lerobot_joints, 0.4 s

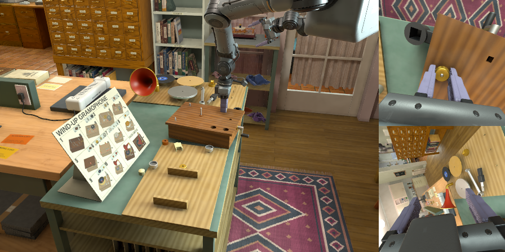R joints 1 54 -33 132 18 -58 131, 505 -258 391, 88 -2 -47, -47 -7 -88, 94. L joints 77 0 -132 68 -46 2 -167, 460 37 102, -1 0 -100, -49 87 0, 27. Torso joints 700. Base. Camera -389 1195 798, 60 -64 -49, -73 -68 -1
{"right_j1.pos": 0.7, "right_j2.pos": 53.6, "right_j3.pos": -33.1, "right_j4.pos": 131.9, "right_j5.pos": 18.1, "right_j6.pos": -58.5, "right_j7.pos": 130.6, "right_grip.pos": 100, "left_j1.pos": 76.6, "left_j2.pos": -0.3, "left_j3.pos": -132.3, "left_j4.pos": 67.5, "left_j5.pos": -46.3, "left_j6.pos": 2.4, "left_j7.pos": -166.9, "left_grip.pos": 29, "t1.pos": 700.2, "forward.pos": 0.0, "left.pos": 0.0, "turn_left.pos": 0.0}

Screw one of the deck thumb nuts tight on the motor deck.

{"right_j1.pos": 0.7, "right_j2.pos": 53.6, "right_j3.pos": -33.1, "right_j4.pos": 131.9, "right_j5.pos": 18.1, "right_j6.pos": -58.5, "right_j7.pos": 130.6, "right_grip.pos": 100, "left_j1.pos": 76.8, "left_j2.pos": -0.5, "left_j3.pos": -132.6, "left_j4.pos": 67.6, "left_j5.pos": -46.0, "left_j6.pos": 2.6, "left_j7.pos": -168.1, "left_grip.pos": 41, "t1.pos": 700.2, "forward.pos": -0.1, "left.pos": 0.1, "turn_left.pos": 0.0}
